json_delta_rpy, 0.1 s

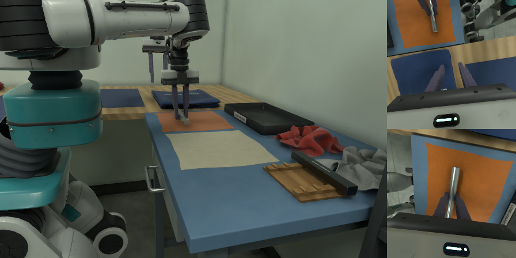R 407 162 842, 5 0 -100, 100 -5 5, 23. L 369 399 943, -2 -20 -98, -100 6 0, 45. Base. Camera 163 -715 1087, 30 90 -31, 95 -31 3

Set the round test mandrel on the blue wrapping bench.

{"right": {"position": {"x": -0.1, "y": 0.3, "z": -0.7}, "rotation": {"roll": -0.2, "pitch": -0.1, "yaw": 0.0}, "grip": 0.00}}
